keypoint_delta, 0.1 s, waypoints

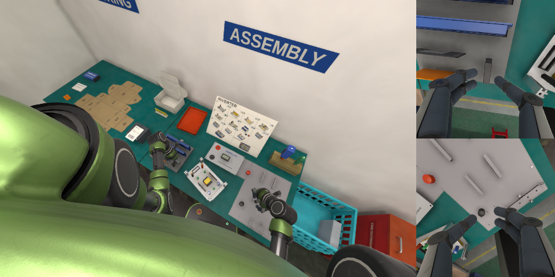R 259 866 104, 0 100 1, 38 0 -93, 30, tips 0 -24 145, 12 23 146, -12 23 147. L -226 933 359, -8 100 4, 86 9 -51, 29, tips 0 24 145, 12 -22 146, -12 -22 146. Base. Camera 1015, 0 87 49, 100 0 0

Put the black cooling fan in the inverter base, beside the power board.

R500500500498500504502500496t500500500i500500500m500500500 L500516500496500501504501497t500498499i500500500m500500500 B500500500
